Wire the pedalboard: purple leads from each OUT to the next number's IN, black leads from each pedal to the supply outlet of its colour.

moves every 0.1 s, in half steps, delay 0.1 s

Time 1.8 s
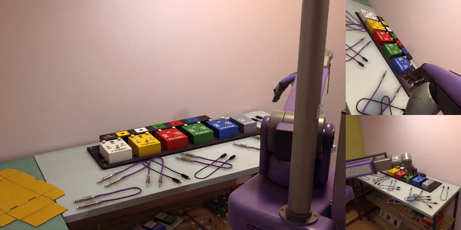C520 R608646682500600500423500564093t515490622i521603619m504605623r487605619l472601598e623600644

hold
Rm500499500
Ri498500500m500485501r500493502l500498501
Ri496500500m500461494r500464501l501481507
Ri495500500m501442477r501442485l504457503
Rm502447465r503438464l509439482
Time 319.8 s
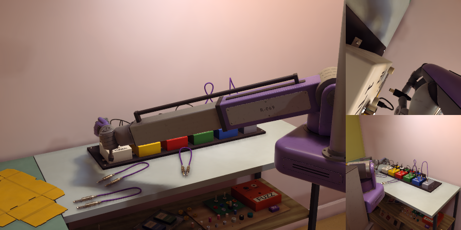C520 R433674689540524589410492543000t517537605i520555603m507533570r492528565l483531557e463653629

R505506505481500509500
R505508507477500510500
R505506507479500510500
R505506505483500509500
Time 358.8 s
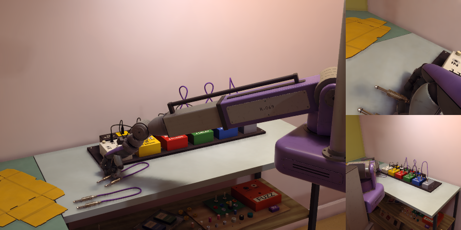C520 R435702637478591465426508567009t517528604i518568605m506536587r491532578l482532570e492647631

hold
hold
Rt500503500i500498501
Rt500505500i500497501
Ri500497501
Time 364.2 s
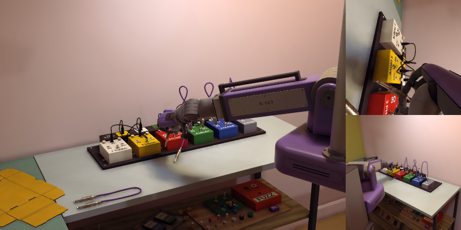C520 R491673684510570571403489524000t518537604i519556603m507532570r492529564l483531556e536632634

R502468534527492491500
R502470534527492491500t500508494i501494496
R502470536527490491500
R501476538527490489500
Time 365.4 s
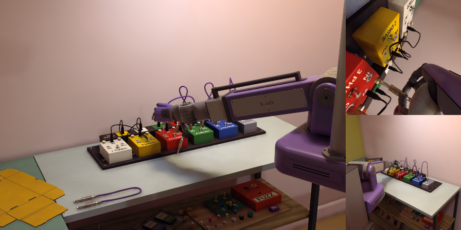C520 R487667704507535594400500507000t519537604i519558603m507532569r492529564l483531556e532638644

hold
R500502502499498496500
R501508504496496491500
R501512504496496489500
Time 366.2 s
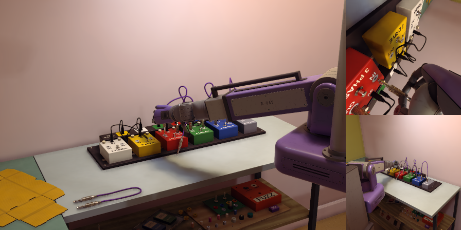C520 R486671705507536593400509504000t518537604i519558603m507532569r492529564l483531556e531639646

R501520494
R501514496
hold
R502500500t500508495i502491495m500500501
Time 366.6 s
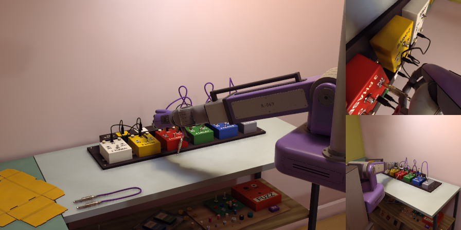C520 R486674704507536593400509504000t518537604i519558603m507532569r492529564l483531556e531642646

Rt500510494i502490494
Rt501511493i503488493
R502502500t502517488i504484488
R502508500t501516489i503485490
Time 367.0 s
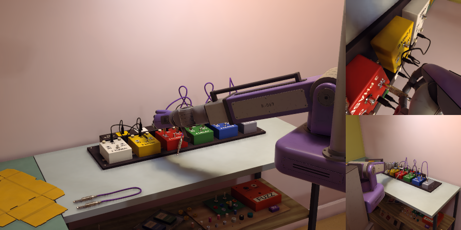C520 R486674704507537593400509504000t518537604i519557603m507532570r492529564l483531556e531642645

R502512502t502518487i504484488
R502514502t502520485i504483487
R502514502t503521484i504482486
R502516502
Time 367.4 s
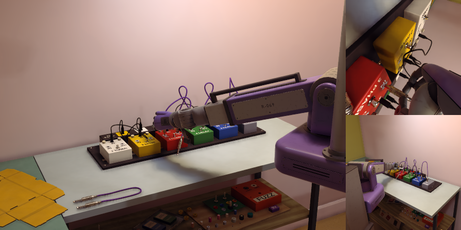C520 R486676704506536593400508504000t517537604i519557603m507532570r492529564l483531556e531644646

R503518504
R503520504
R503520504500500498500
R503520504
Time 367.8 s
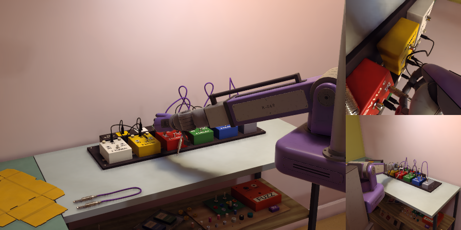C520 R486679704506537593400508504000t517537604i519557603m507532570r492529564l483531556e531646646

R503516504
hold
R503514504
hold
hold
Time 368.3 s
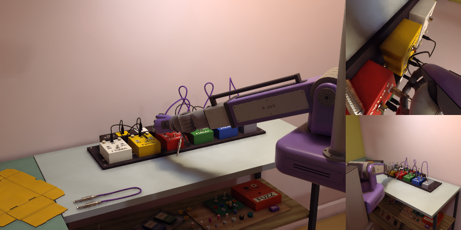C520 R486680704506537593400508504000t515538604i519557603m507532570r492529564l483531556e530647646

R503504506t504516490i503485490l500500501
R503498506t501506497i501495497
R503496506t500499500i500501500r501500500l501500500
Rr501500500l501500500
R503496504t500499499r499500500
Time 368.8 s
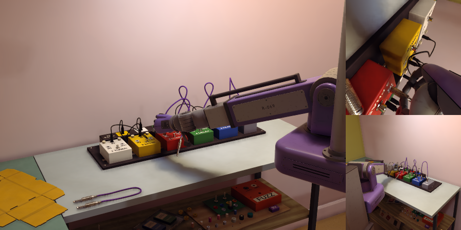C520 R486680704506537593400509503000t515537605i519557603m507532570r492529564l483531556e531646646

Ri500501501r499500500
Rt499496501i499503501
R502494500t499493500i498508502m500500504r500500503l500499503
R501484486t500489501i498512502m500501507l500500508
R500474467498500500500t502494500i498509501m500500509r499501509l500500507
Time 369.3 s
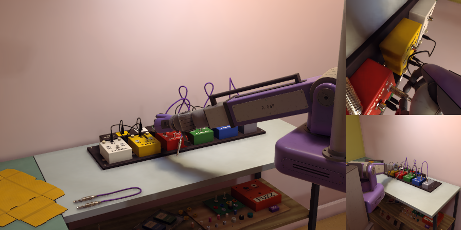C520 R487679704507537593400509504000t515533605i519561604m507532571r492529565l483530556e531646646

R506470454494498499500t502498499i499503500m500503510l499502510
R517470456486496499500t502501499i500499500m500503509r499501504
R529478470475494498500t501501499r500501503
R536486484467490498500r500501503
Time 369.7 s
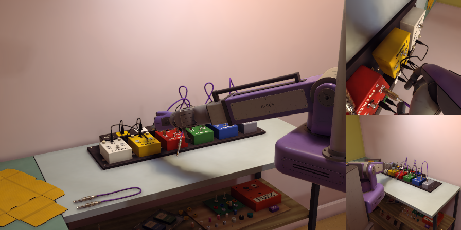C520 R488674697506541591401510502010t517527604i517569605m507534582r492530574l482531566e533639640

R535496494464484500500m499501502r500501503l501501502
R530502499464482502500l501501502
R525508502467480506500l500501502
R521514502467478508500r500500501
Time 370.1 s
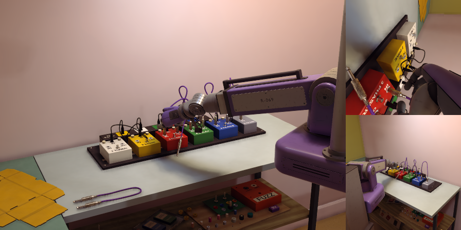C520 R494674694497563578401509489010t517528604i517568605m506536586r492531577l482532569e544630648

R522516500468476512500
R524518498470474515500m500500501
R528522495473474521500
R529526493476476525500
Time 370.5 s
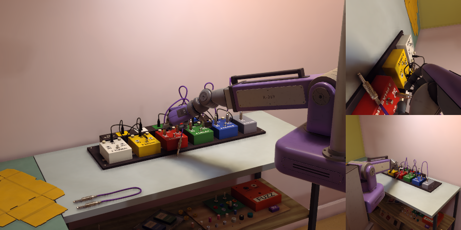C520 R498678693479576561404497472010t517528604i517568605m506536586r492531578l481533570e554632658

R531528492479480528500
R529532493481482530500
R524534496484486527500
R518534497488492522500
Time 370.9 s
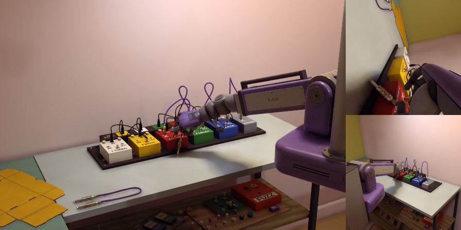C520 R503684691457578546412474461010t517527604i517568605m506536587r492531578l481533570e564643664

R510522498494496513500
R504508499497498507500
hold
hold
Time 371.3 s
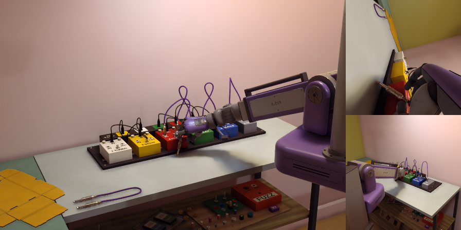C520 R505688690449575541416465459010t517527604i517568605m506536587r492531578l481533570e566647666

hold
hold
hold
R500500500
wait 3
R499500496499502506500
R499504494500504512500
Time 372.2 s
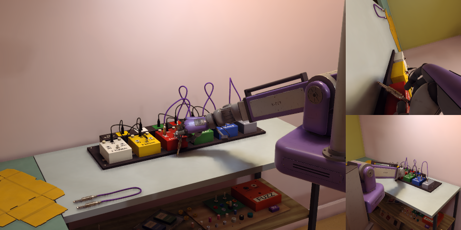C520 R504688690449575541416465460010t517527604i517568605m506536587r492531578l481533570e566648666

R497506494499506518500
R497508494498506523500
R494510499498504521500
R491512506499504514500
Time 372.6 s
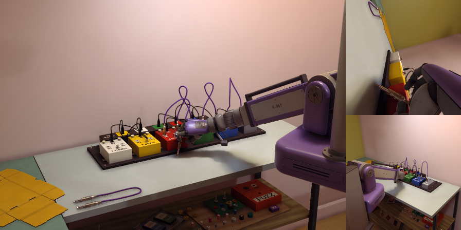C520 R503689689441569542420453463010t517527604i517568605m506536587r492531578l481533570e568655664

R488510512499502508500
R488508514
R492504512
hold
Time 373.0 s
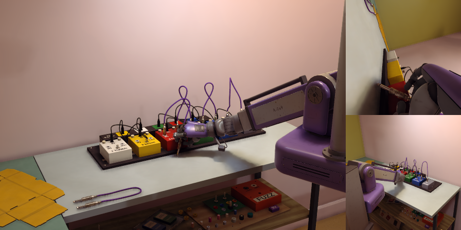C520 R501691692438566543422449464010t517527604i517568605m506536587r492531578l481533570e566658666

hold
hold
R491502504m500501500
R483504509t500501500i500499500
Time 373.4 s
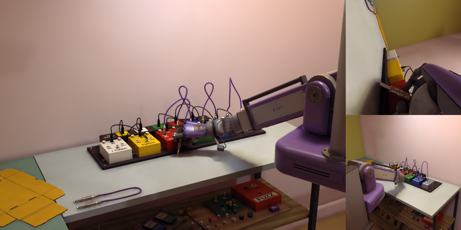C520 R500691692438566543422449464010t517527604i517568605m506536587r492531578l481533570e566658666

R485504509t500505500i500496500
Ri500497501
Ri500497501
Rt499499500i500497501
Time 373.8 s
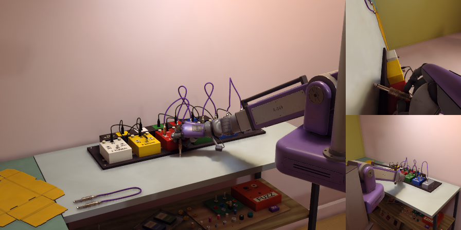C520 R498691692438565543422449464004t518530604i518563603m506536584r492531578l481533570e564658666

Rt499497500i500497501
Ri500496500
Rt500498500i501496500
Ri501496500
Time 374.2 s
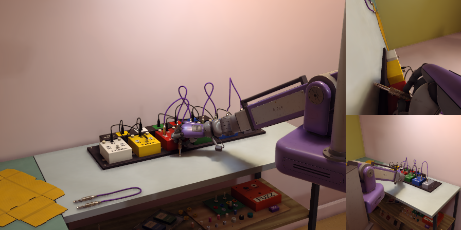C520 R498691692438565543422449464003t518529603i519559603m506536583r492531578l481533570e564658666

Ri500496500
Ri500496499
R497506509500500500500i500496499
Ri501496499
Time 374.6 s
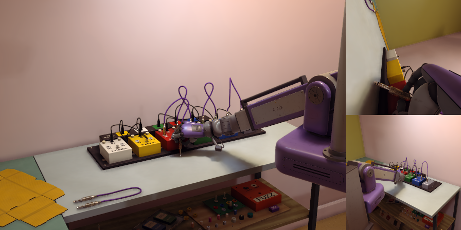C520 R498691692438565543422449464001t519529603i519555603m506536582r492531578l481533570e564658666

Ri501496499
Rt499500501i500499500
Rt499503500i500498498m500500503r500500498l501500499
Rt499504499i500497497m500498498r500499496l502499496
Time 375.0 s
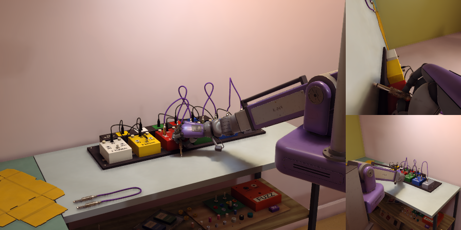C520 R498691692438565544422449464000t519530603i520552603m506536582r492531578l481533570e564658666

Rt499504499i501496497m500498496
R497504507t499504499m500499496r500499496l501499496
Rm500499496r500499496l501499496
Ri500496499m500499496r500499496l501499496
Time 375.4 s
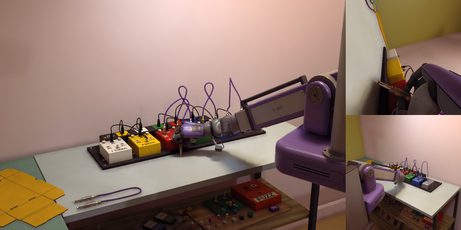C520 R498692693438565543421449464000t520533603i520551601m506534578r492530574l483531565e564658666

Ri501496498m500499496r500499496l501500496
R498500502t498505499i501495497m500499498r500499496
R504496499t499510496i502491493r500500496
R508494497t499515493i502488490r500500496l500500498
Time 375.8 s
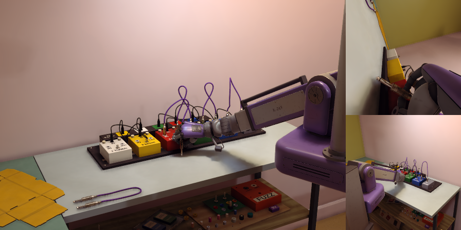C520 R498692693438566543421449464000t520535602i521548600m507533573r492529570l483531561e564659667

R511490496t500512493m500500498r500500496l500500498
R515488493t500510494i502492493m500500497r500500496l500500497
R516484489t499509495i501495495r500500496
R514478487t499504497i501498498
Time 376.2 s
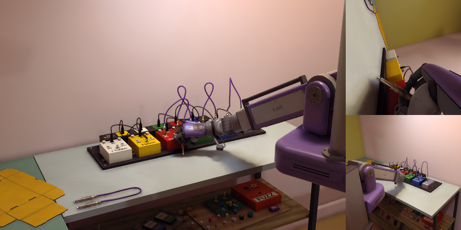C520 R500690692438566543422449464000t519539603i521548601m507533571r492529566l483531558e567656665

R508464488501500496500i500498498l501500501
R501452492502500489500t500506496i501496497m500500501
R484440501503502483500t500508494i501493494
R472438511506504477500t500511493i502492493
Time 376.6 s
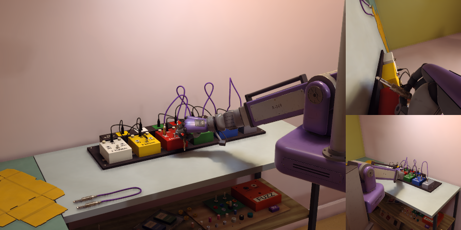C520 R501682690441568544419454464000t519540603i520549601m507533571r492529565l483531557e566646663

R466440514510506474500t501512492i502490492m500500499l501500501
R468446512512508474500t501514491i502489491
R471454507512512476500
R472462505512514478500l501500500
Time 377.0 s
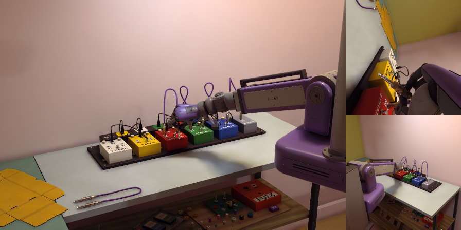C520 R496673692454574549412469465000t518540603i521549600m507533570r492529565l483531557e559634662

R476466502515516479500i503486489
R478470500517518481500r499500498
R481474497517518483500t501514490l500500501
R481476495518518487500l500500501
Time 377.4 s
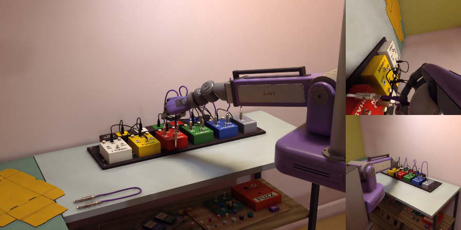C520 R491665693474574562404488474000t518540603i521549601m507533570r492529564l483531557e547624655

R483478497520520488500
R489484498515514493500t502514490l501500500
R496492499508506497500
hold
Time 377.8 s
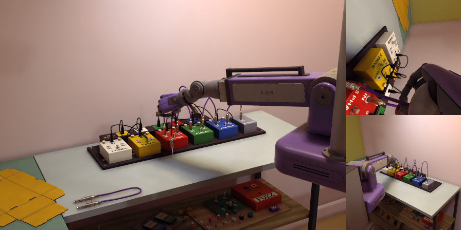C520 R488661693486568572401497483000t518540603i521549601m507533570r492529564l483531557e542621649

hold
hold
R502498500
hold
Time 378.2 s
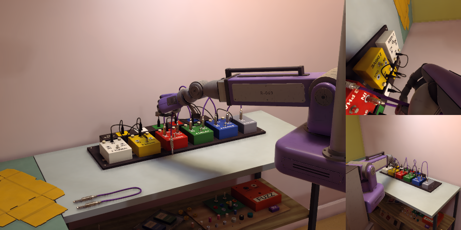C520 R488661693486568572401497484000t518540603i521548601m507533570r492529564l483531556e542621649

hold
hold
hold
hold
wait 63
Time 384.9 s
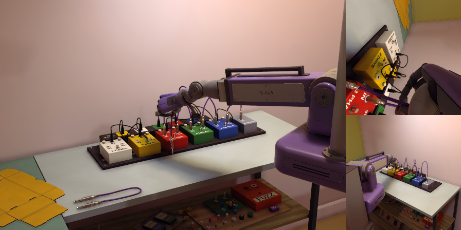C520 R488661693486568572401497484000t518540603i521548601m507533570r492529564l483531556e542621649

hold
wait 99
R504506499502494500500t502513492i503488489r500500499l500500501
R504512499502490502500t499503499i500499499m500500503r500500503l500501504
R506514499502488502500t497486507i497520508m500502510r500501509l501499508
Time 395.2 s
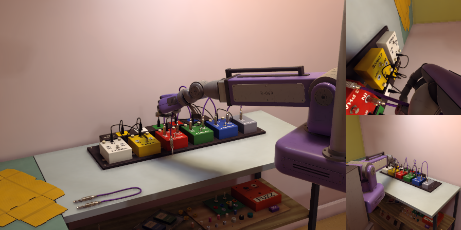C520 R488663693483567572402497480000t518540603i520549601m507533570r492528565l482531557e543623650

R506512499502488502500t497476506i495529509r500501508l500500509
R506514497504486501500t497476505i496530508
R506516497504486501500i497519502m500501503r500501503l500501505
R506516497504486501500t500493500m500502507r499501503
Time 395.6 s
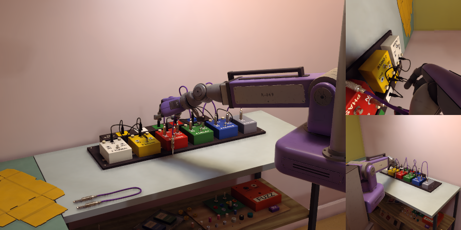C520 R488665692477565572404497472024t515517609i516577610m507535580r492529573l482531565e545625651

R508516499502488502500r499501503
R508518499502488500500i500501500r499501503l500501502
R508518497502488500500r500501502l500501502
R508518497504488501500l500501502
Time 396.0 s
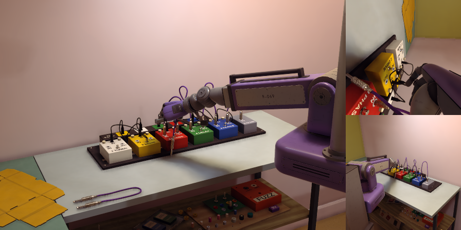C520 R489669692471564571407497464032t515513609i515582610m507536586r491531577l482531568e547629652

R509520496504488501500l500501502
R511522496502488502500l500501502
R511520496502486502500
R509520496502488502500l500500501
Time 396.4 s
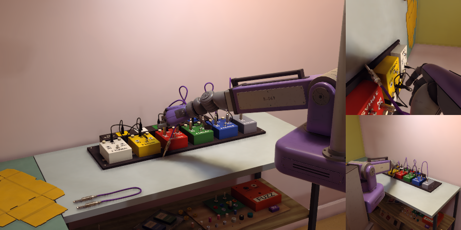C520 R490673691464562570410497456032t515513609i515583610m507537586r491531578l482532570e550633654

R508520497504488499500
R506512499
hold
hold
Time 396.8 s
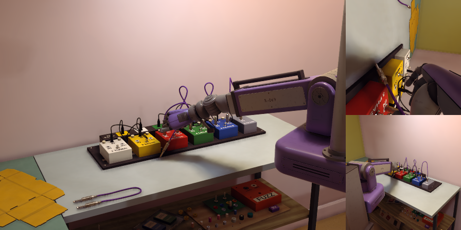C520 R491677690459560569413499450032t515513609i515583610m507537586r491531578l482532570e552636655

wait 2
R503498504 B499501500
R503498506 B499503500
R503498508 B498504500
R504498511 B497505500
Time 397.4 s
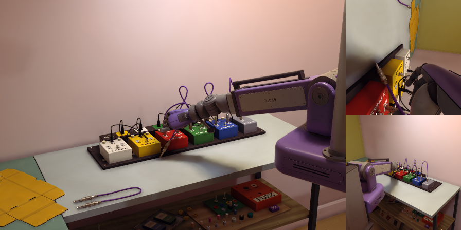C520 R492676690460560569413498450032t515513609i515583610m507537586r491531578l482532570e552636655

R505498515 B497506500
R505498517 B496507500
R505500519 B495508500
R508498521 B495509500
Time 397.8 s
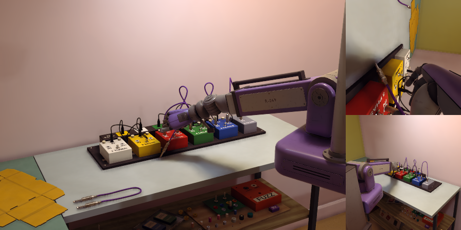C520 R491677690460560569413499450032t515513609i515583610m507537586r491531578l482532570e552636654

R507498525 B495510500
R505498528 B494511500
R507498529 B493512500
R509498529 B493513500
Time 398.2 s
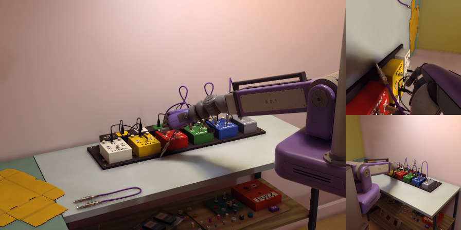C520 R491677690460560569413498450032t515513609i515583610m507537586r491531578l482532570e551636654

R510498531 B493514500
R508498533 B492514500
R508498535 B492514500
R508498535 B492514500
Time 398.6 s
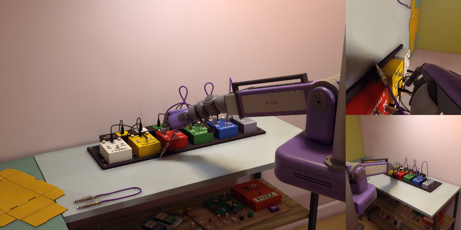C520 R492676690459560569413498450032t515513609i515583610m507537586r491531578l482532570e551636653

R508500535 B492515500
R510500535 B492515500
R510498535 B492515500
R510498535 B492515500
